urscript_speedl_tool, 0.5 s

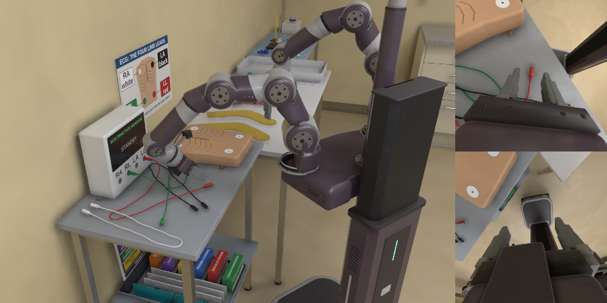R 186 607 1447, 0 100 0, 84 0 54, 94. L -106 739 1229, 57 72 41, 57 2 -82, 44. Base. Camera 805, -1 47 88, 100 1 0

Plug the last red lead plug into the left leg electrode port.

speedl(in_tool([0.000, 0.000, 0.000, 0.00, 0.00, 0.00]), a=5) # right
rq_move(0) # right
speedl(in_tool([-0.002, 0.002, 0.016, -0.03, 0.01, 0.02]), a=5) # left
rq_move(136) # left
set_base([0.000, 0.000, 0.000])
